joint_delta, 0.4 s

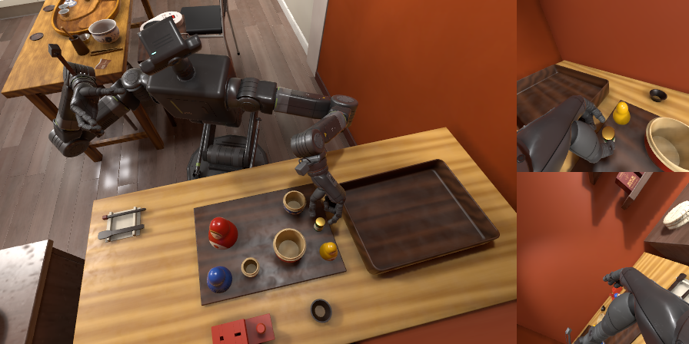R joints 91 38 -11 141 -114 79 -46, 417 -74 345, 14 99 6, 99 -14 -5, 96, tips 15 -12 123, 21 106 124, 4 106 125, -13 107 122, -28 104 102. L joints 8 84 34 118 53 -91 104, 513 514 79, 49 -13 -86, -26 -97 0, 23, tips 15 -21 124, 16 -73 125, 6 -43 74, -10 -40 66, -21 -39 59. Torso joints 80. Base. Camera 825 419 795, -52 -14 -85, -18 98 -5

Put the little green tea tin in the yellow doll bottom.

R499500500500500500500500 L458501504501483529520494t500494499i500506499m500500499r500500499l499500500 B500500500
